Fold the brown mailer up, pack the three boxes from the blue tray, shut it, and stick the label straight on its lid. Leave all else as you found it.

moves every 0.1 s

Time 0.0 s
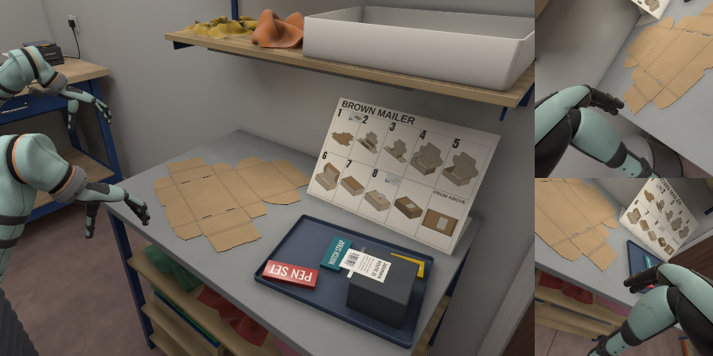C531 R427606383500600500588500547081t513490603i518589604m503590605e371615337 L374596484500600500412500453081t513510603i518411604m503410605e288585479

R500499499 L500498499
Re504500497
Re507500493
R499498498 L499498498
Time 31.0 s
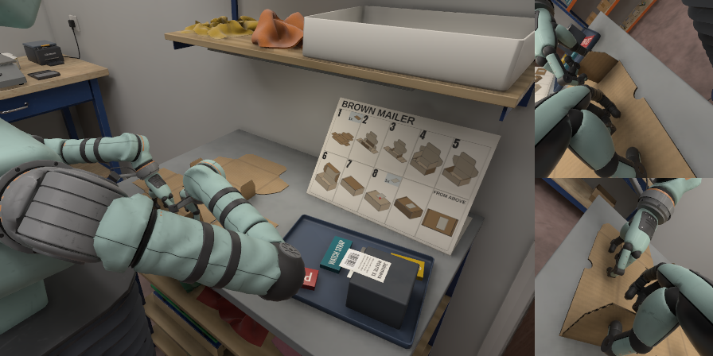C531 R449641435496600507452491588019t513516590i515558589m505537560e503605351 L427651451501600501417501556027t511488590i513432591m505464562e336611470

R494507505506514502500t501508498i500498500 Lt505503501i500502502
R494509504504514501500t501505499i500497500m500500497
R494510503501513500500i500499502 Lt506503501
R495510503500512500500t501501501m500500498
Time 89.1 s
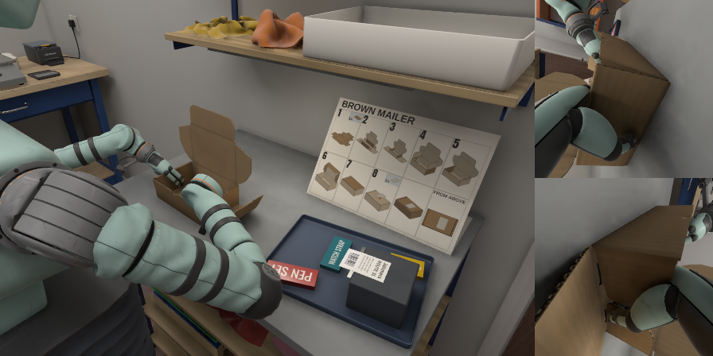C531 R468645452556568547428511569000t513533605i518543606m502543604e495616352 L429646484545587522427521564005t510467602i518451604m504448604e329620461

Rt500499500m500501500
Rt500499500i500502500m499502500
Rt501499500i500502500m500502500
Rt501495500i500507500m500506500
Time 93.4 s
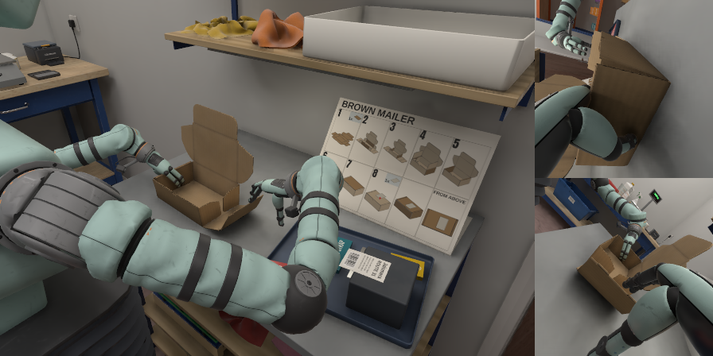C531 R499627423479596519428472564081t513489603i518586605m504590605e509597333 L429646484545587522427521564005t510467602i518451604m504448604e329620461

R502508499502500503500
R503518497504500505500
R498524502503500504500
R491526510
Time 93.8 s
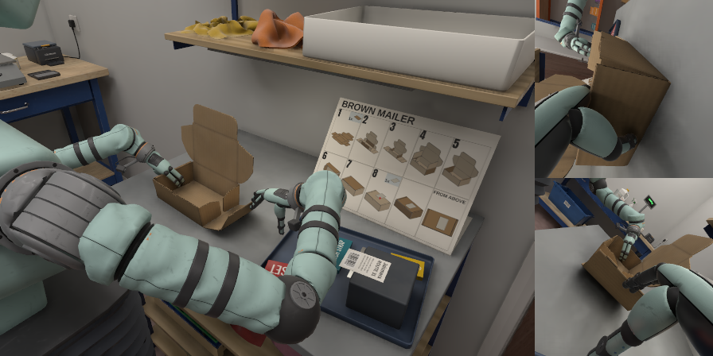C531 R499634423474594523430466563081t513489603i518586605m504590605e506603332 L429646484544587522426521564005t510467602i518451604m504448604e329620461

R485522515504500504500
R481515517507500507500
R483503516505501505500
R486491514502501502500i500501500
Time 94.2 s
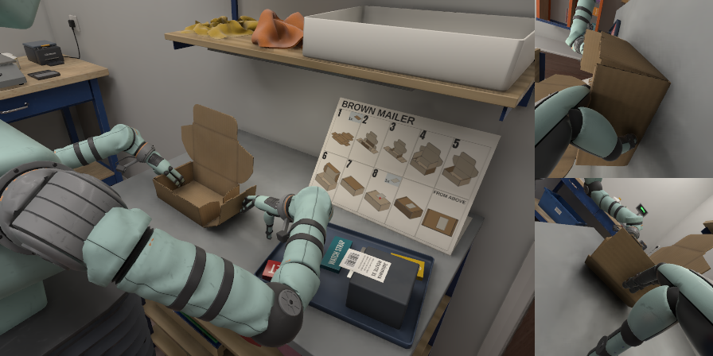C531 R491640429468590529433457560081t513489603i518586605m504590605e501610336 L429646484545587522426521564005t510467602i518451604m504448604e329620461

R486486513t500505501i500499500m499498500
R484487514t500510502i500495501m499497500
R482488516502501498500t500521503i499488502m500492500
R480488518504502496500t500522503i499485501m500491500
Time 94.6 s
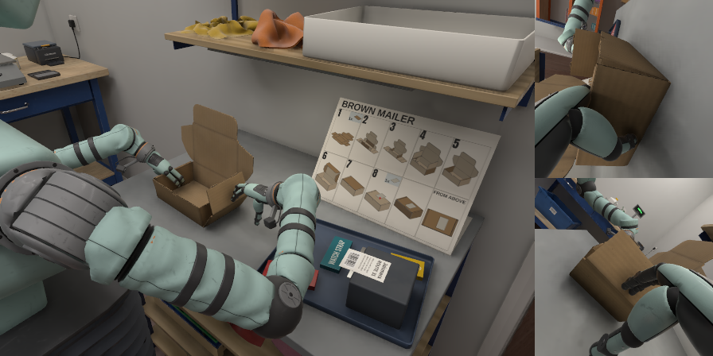C531 R484634435469590531433456560072t513499605i518581606m503584606e501610340 L429646484545587522427521564005t510467602i518451604m504448604e330620461

R479490519506503496500t501525501i499483500m500490500
R478492519507504497500t501517499i500488499
R478493519508504497500t501514497i500491499m500495500e488513507
R479494518508504498500t501512495i500489497m500492499
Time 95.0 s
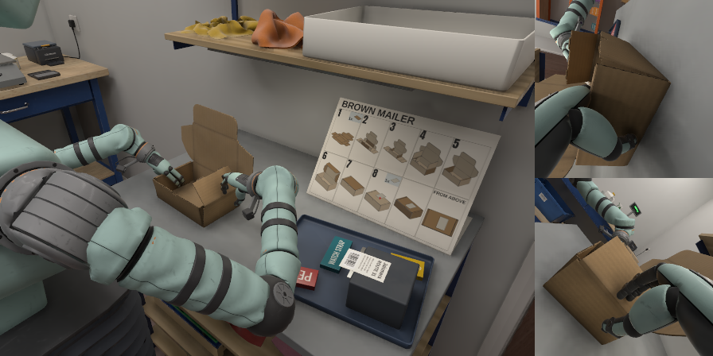C531 R475631444476588542434454559033t514523606i517563606m503573605e498614343 L429646484545587522426521564005t510467602i518451604m504448604e330620461

R481495516508505498500t500504497i500494498
R483497514507504496500t499493500i501503500m500495500
R486501512505504494500t499484502i501511502
R489506509501504492500t499485502i501512502
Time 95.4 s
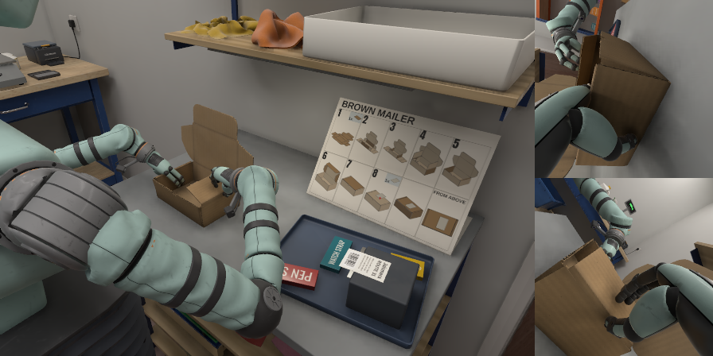C531 R469629449482584551435451558025t514525603i517557604m503567605e494618345 L429646484544587522426521564005t510467602i518451604m504448604e330620460

R492508506498503489500i500509500
R495509504496502486500i500506500
R497511503495502485500
R498511502496502486500t500500499i501501500m500499500
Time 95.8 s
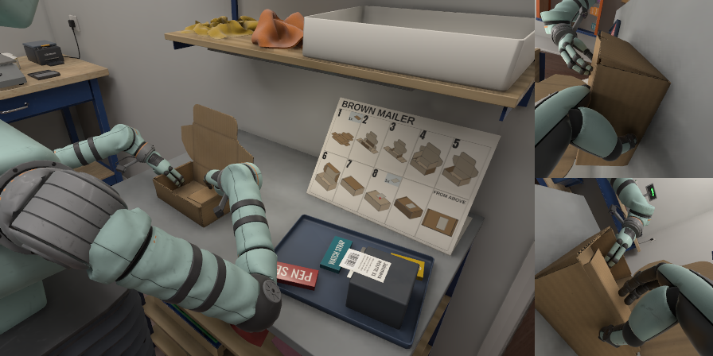C531 R466634451503588548429468563043t513512605i517570605m503566605e494617348 L429646484544587522426521564005t510467602i518451604m504448604e330620460

R499512501496502488500i501498500
R501513500497502490500t500504500i500501500m500497500
R502513498499501492500t500503500i500499500m500499500
R503514497500501495500t500507500i500495500m500498500
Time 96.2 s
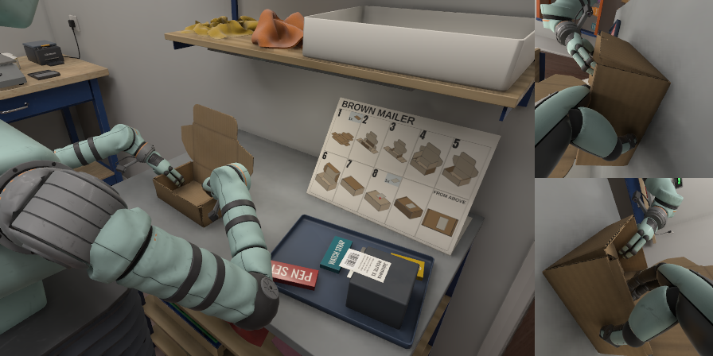C531 R466639451518588545427481566040t513515604i518570605m503565605e493618348 L429646484544587522426521564005t510467602i518451604m504448604e330620460

R504512497501501498500
R505508497501500500500t500506499i500494500m500497500
R504504498501500501500t500505499i500495500m500496500
R503502499501500501500t500505499i500494499m500495499
